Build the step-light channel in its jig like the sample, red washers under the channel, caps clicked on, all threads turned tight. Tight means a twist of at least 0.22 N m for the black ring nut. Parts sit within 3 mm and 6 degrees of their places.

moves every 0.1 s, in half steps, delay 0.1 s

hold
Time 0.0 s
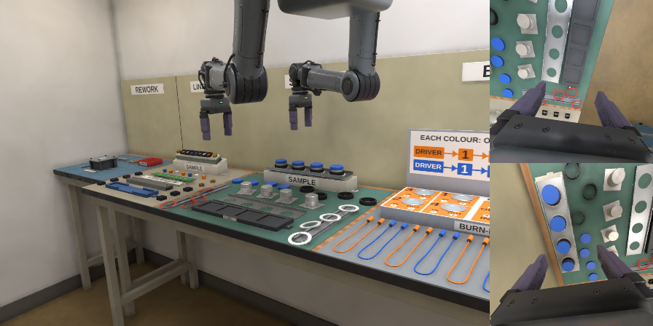C512 R556546635500600500434500425094e590505552 L476542576500600500434500425094e501497490

R501500493 L496500495
R500500500 L500500500
hold
hold
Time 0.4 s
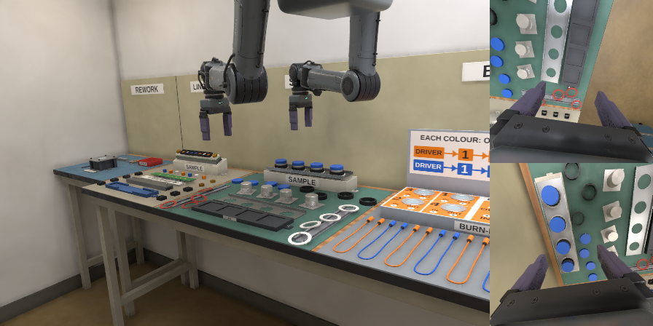C512 R556546635500600500434500425094e590505552 L476542576500600500434500425094e501497490

hold
hold
L499500498
R500504500 L493500494
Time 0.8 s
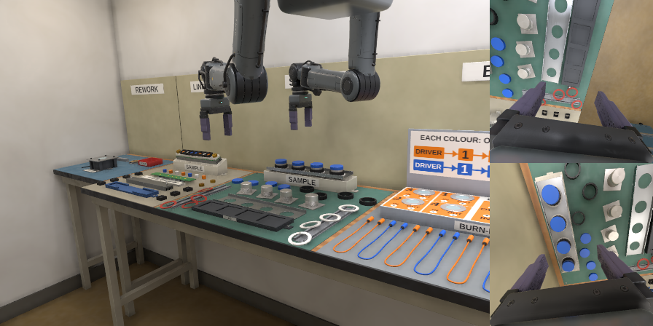C512 R556546635500600500434500425094e590505552 L476542576500600500434500425094e501497490

R499512498 L480500485
R499524494 L455500461
R499532483 L430500439
R499530452 L413502425
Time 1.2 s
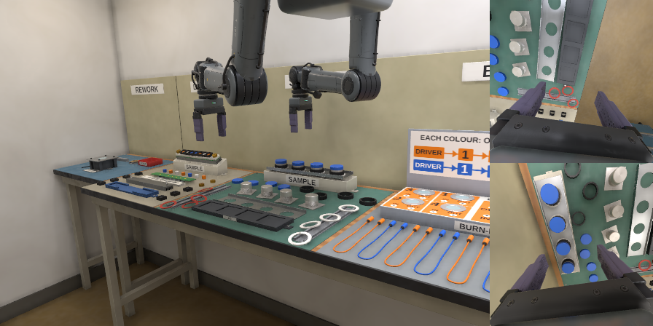C512 R556550634500600500434500425094e590505551 L468542571500600500434500425094e501498488

R498522426 L405500422
R499512402 L403500418
R498504385 L403500418
R499500378 L410500424
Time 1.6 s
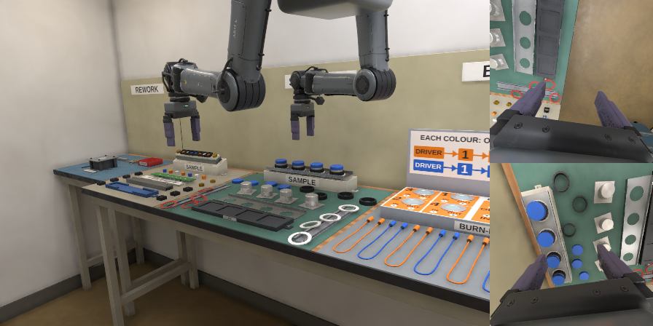C512 R555553616500600500434500425094e597504539 L447542553500600500434500425094e498500480

R498500381 L421500434
R498500396 L446500456
R498500416 L473500477
R498500446 L490500493
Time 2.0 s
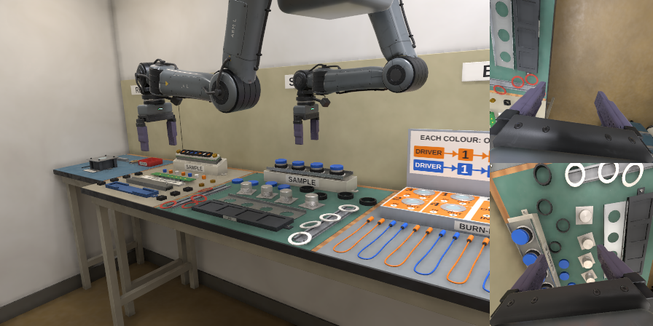C512 R555553591500600500434500425094e613498524 L432542541500600500434500425094e495500477

R500500474
R499500492
hold
hold
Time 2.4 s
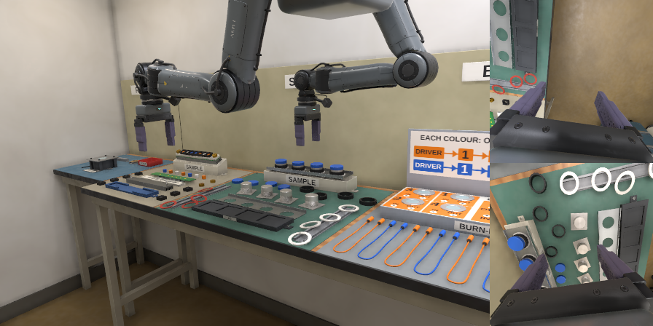C512 R554553586500600500434500425094e619496522 L432542540500600500434500425094e495500477

hold
R500504500 L500502500
R500512500e500512500 L500512500e501512502
R500524500e500528500 L500526500e501528502
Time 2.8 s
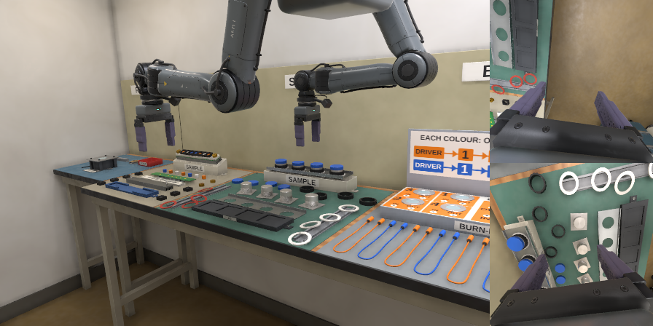C512 R554554586500600500434500425094e619496522 L432542540500600500434500425094e495500477

R502536499e500540500 L500538500e500540500
R500548500e500542500 L500546500e500542500
R500554500e498542501 L500552500e501542497
R501546502e500540500 L500546500e501540497
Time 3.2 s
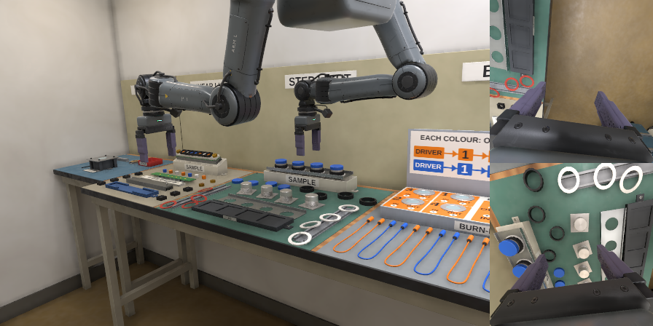C512 R554564586500600500434500425094e619503522 L432552540500600500434500424094e495508477

R501540502e500540500 L500542500e500540500
R500538500e500540500 L500540500e500540500
R500540500e500540500 L500538500e500540500
R500540500e500540500 L500538500e500540500
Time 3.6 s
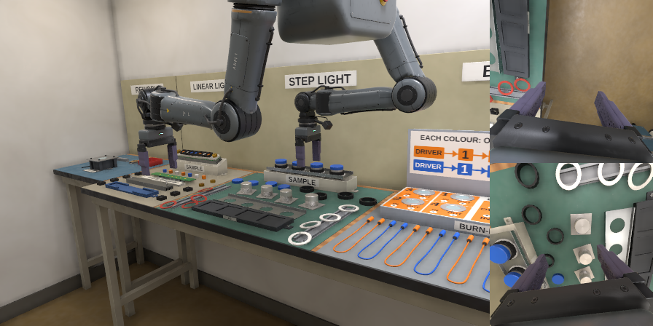C512 R555573586500600500434500425094e619512522 L432561540500600500434500425094e495517476

R500540500e500540500 L500540500e500540500
R500538500e500540500 L500538500e500540500
R500538500e500540500 L500540500e500540500
R500540500e500540500 L500540500e500540500
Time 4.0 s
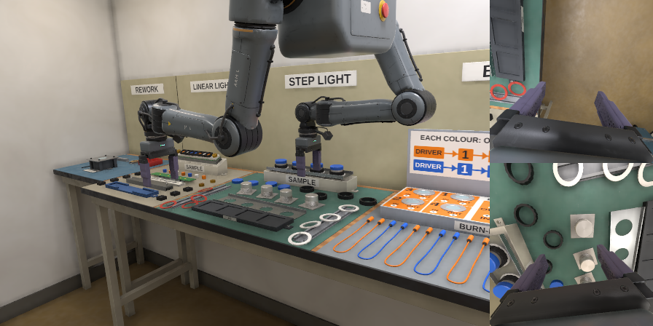C512 R555582586500600500434500425094e619521522 L432570540500600500434500425094e495526476

R500538500e500540500 L500536500e501540502
R500528500e500540500 L500528500e501540502
R500514500e500528500 L500516500e499528503
hold
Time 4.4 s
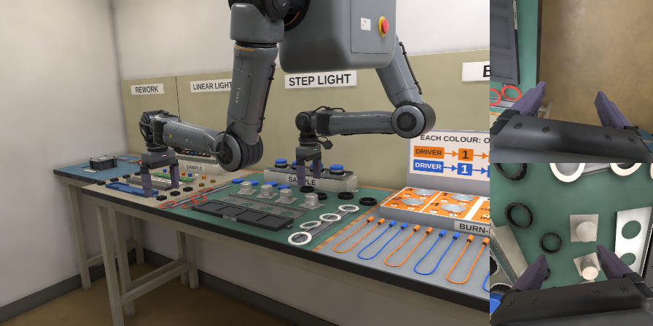C512 R555589586500600500434500425094e619530522 L432578540500600500434500425094e495535477

hold
hold
hold
hold
R498506490500500500467
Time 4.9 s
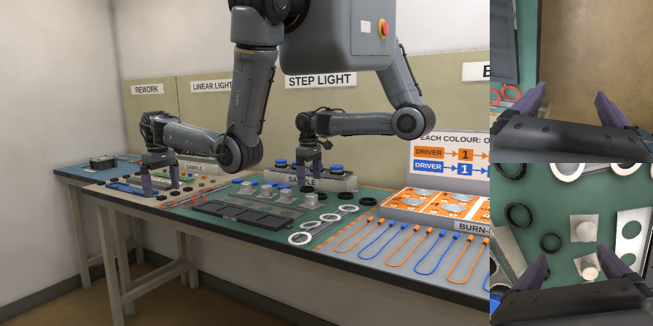C512 R555589586500600500434500425094e619531522 L432578540500600500434500425094e495536477

R499510478
R501510458 L500500500
R500508445
R500506454
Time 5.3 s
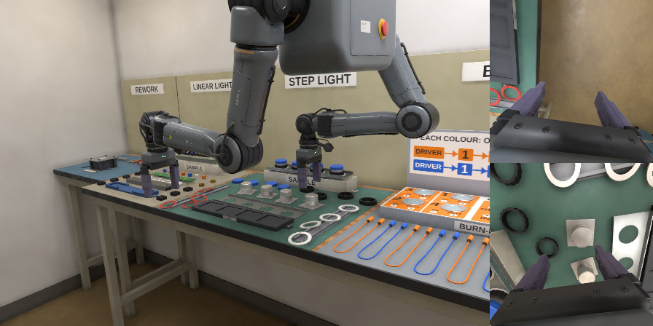C512 R554590581500600500434500425078e623530522 L432578540500600500434500425094e495536477

R499504472
R497506488
R498508496
hold
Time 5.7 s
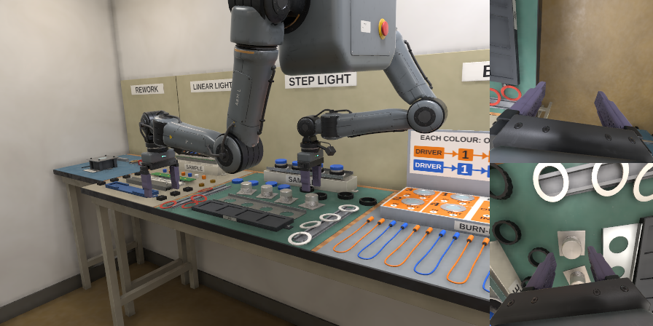C512 R554592574500600500434500425061e630527525 L432578540500600500434500425094e495536477

R500502500
hold
hold
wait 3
R498508501
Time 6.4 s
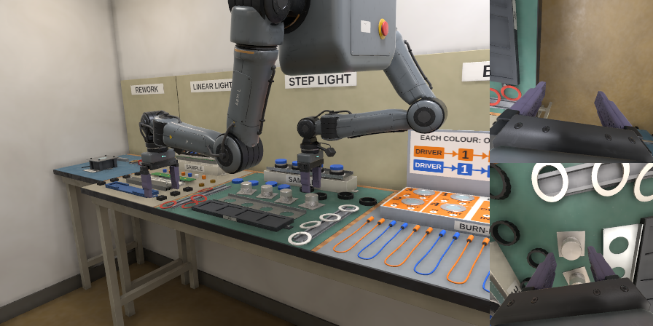C512 R554592574500600500434500425061e629528524 L432578540500600500434500425094e495536477

R498518501
R498532501
R500540500
R500534500
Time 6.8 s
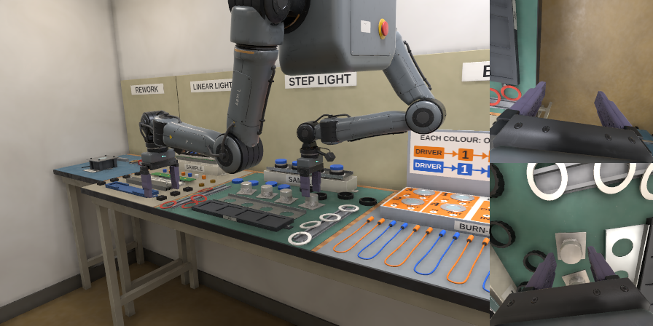C512 R554598574500600500434500425061e629528525 L432578540500600500434500425094e495536477

R500522500
hold
hold
R500500500500500500478
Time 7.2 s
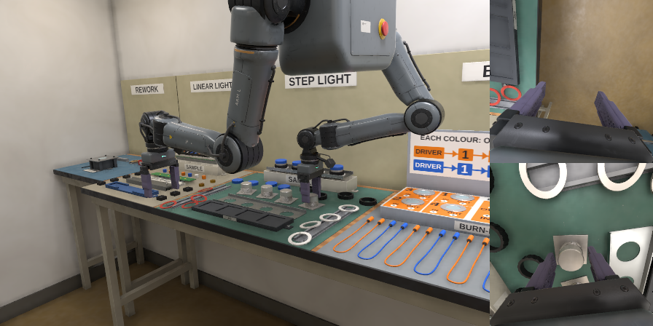C512 R554602574500600500434500425061e628529525 L432578540500600500434500425094e495536477

hold
hold
hold
hold
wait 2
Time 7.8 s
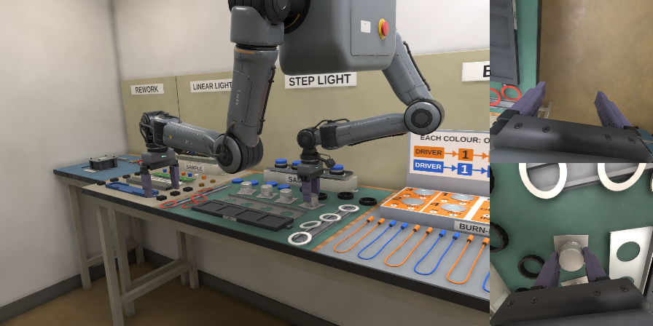C512 R554602574500600500434500425044e628529525 L432578540500600500434500425094e495536477

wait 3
R500486500
R497472497
R481464482500498500500
R461464465500496500500
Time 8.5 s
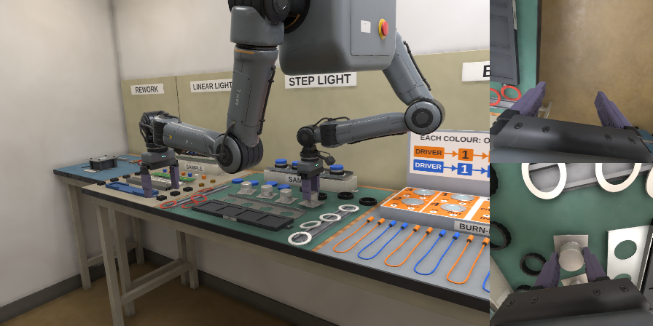C512 R553599574500600500434500425044e628528525 L432578540500600500434500425094e495536477

R437476440500492500500
R418492422500490500500
R412500414498490501500
R408500414498490501500
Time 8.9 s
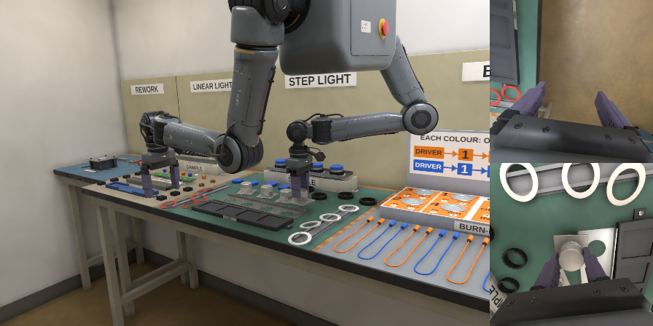C512 R541594562500600501438501421044e629532542 L432578540500600500434500425094e495536477

R409500411498490501500
R412500418498490501500
R431498436498492501500
R455498456498494501500
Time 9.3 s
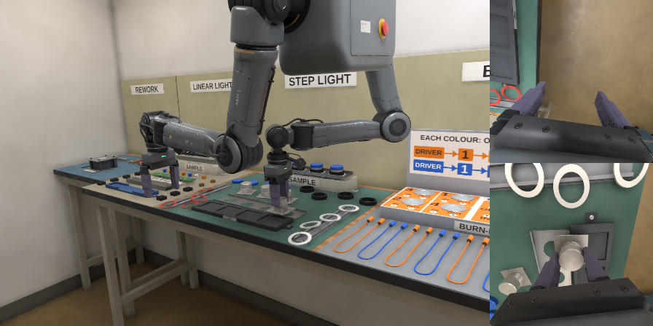C512 R522594544501600501444501417044e612538552 L432578540500600500434500425094e495536477

R480504478
R492506492
R497506499
hold
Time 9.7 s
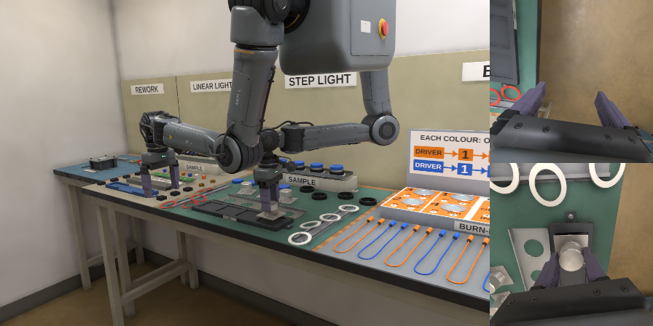C512 R515595538500600500447500415044e605539551 L432578540500600500434500425094e495536477

R500502500
hold
hold
hold
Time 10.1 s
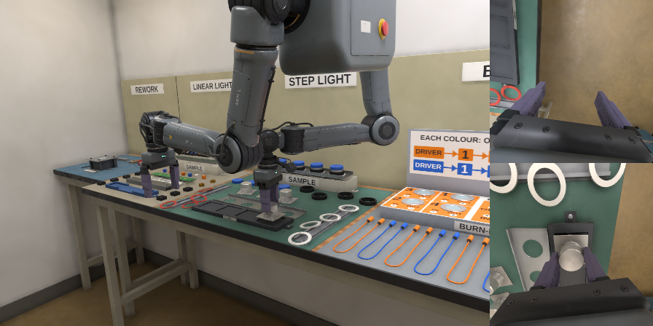C512 R515596538500600500447500415044e605539551 L432578540500600500434500425094e495536477

hold
R500502500
R500506500500498500500
R500512500
R500518500
R500516500
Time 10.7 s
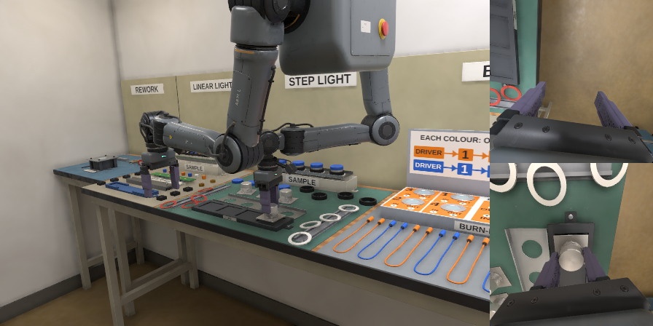C512 R515597538500600500447500415044e605539551 L432578540500600500434500425094e495536477

R500508500500500500517
hold
R498502501
hold
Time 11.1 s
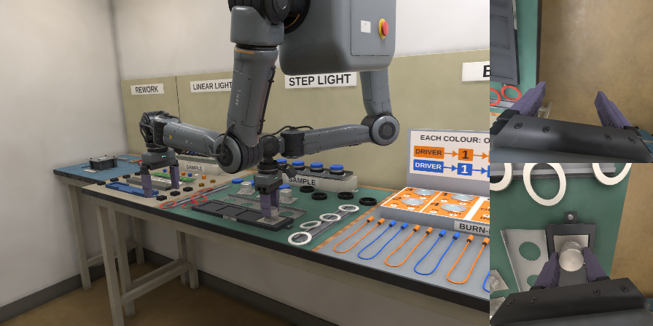C512 R515599538500600500447500415048e605539551 L432578540500600500434500425094e495536477

R500500500
hold
hold
hold
R500488500
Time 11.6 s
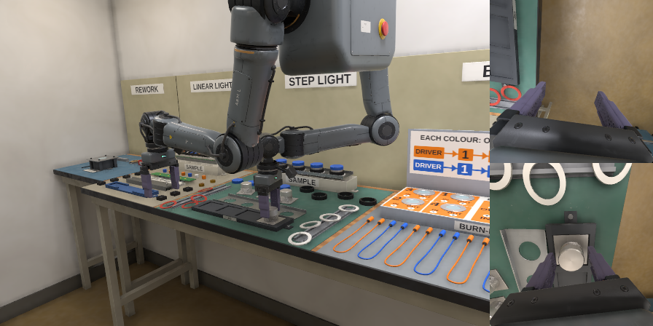C512 R515599538500600500447500415061e605539551 L432578540500600500434500425094e495536477

R501474502
R503464512
R509460526500498500500
R519472559500496500500
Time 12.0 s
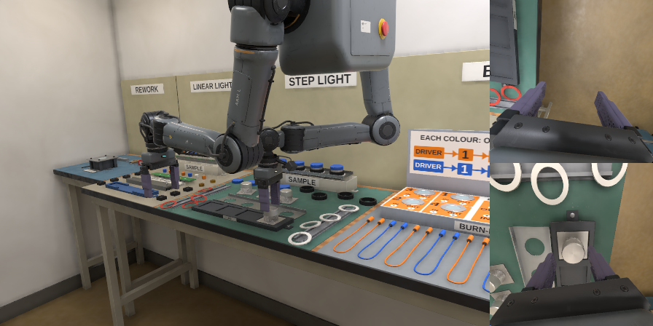C512 R516593540500600500448500415061e605539551 L432578540500600500434500425094e495536477

R528490590500496500500
R536500607500496500500
R537500615500494500500
R537502619502494499500
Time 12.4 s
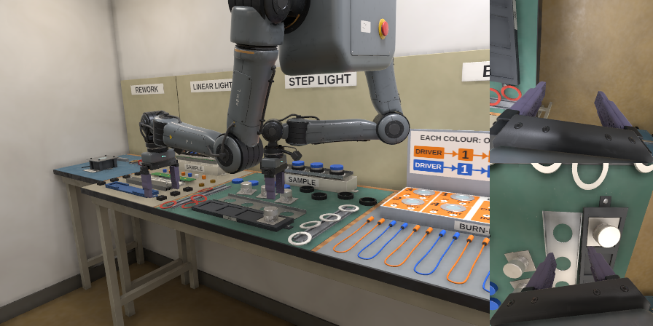C512 R523591560500600499451499413061e611538546 L432578540500600500434500425094e495536477

R538500621502494499500
R536500613502494499500
R532500599502494499500
R521500574
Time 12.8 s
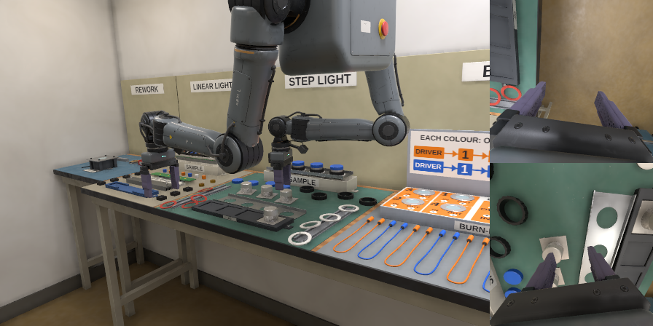C512 R531591585500600499455500411061e609538538 L432578540500600500434500425094e495536477

R510502544501498502500
R504506518
R502508504
R501506502
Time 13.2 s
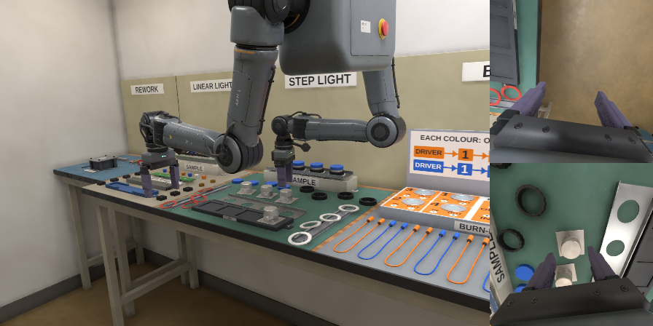C512 R534592593499600499456499410061e605538537 L432578540500600500434500425094e495536477

hold
hold
hold
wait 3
R499508498
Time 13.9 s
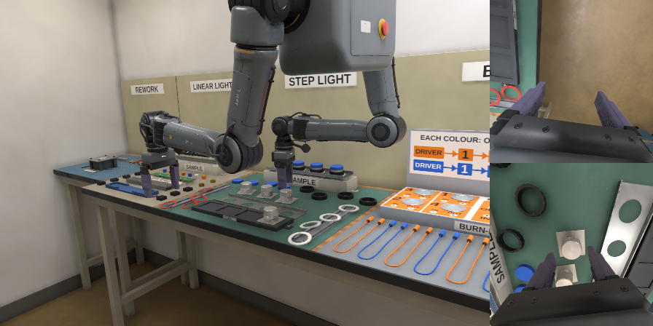C512 R534592593499600500456500410061e605538537 L432578540500600500434500425094e495536477

R499518498
R500532500
R500540500
R500534500
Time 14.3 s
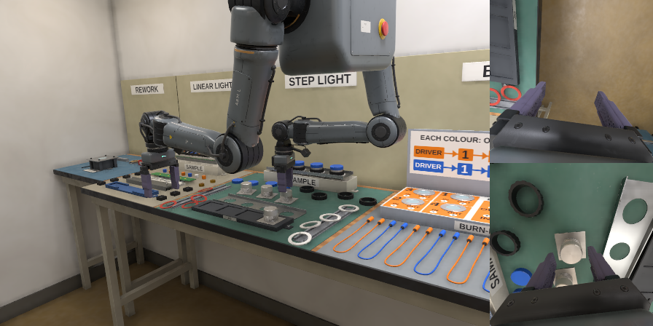C512 R534598593500600500456500410061e605538537 L432578540500600500434500425094e495536477

R500520500
R500508500
hold
hold
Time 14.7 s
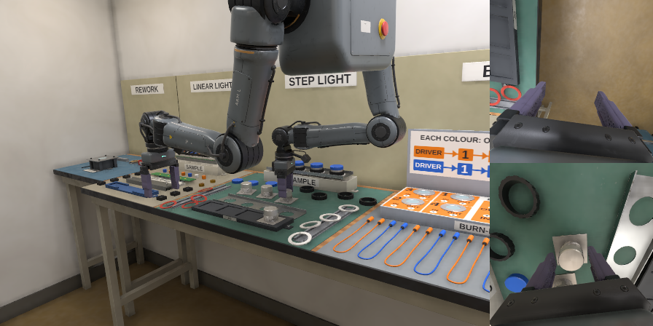C512 R534602593499600500456500410061e605538538 L432578540500600500434500425094e495536477

R500500500499500498478
hold
hold
hold
hold
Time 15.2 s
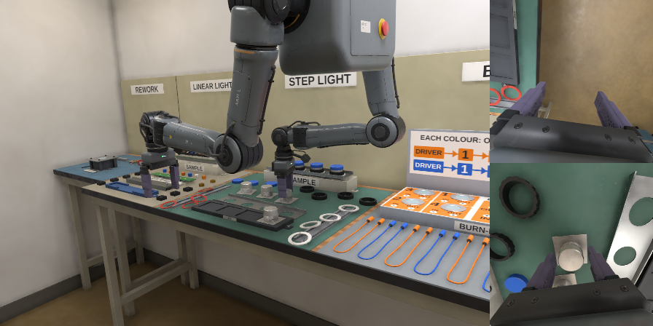C512 R534602593500600499456500410054e605539538 L432578540500600500434500425094e495536477

hold
hold
hold
R500490500
R497478499
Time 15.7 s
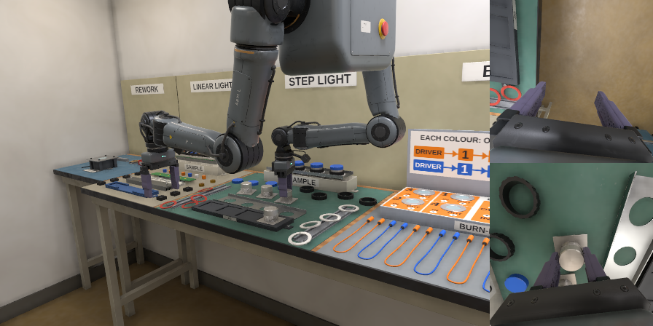C512 R534601593500600500456500410044e605539538 L432578540500600500434500425094e495536477

R488466488500502500500
R476460471500504500500
R456474449500506500500 L500500500
R439490431500508500500
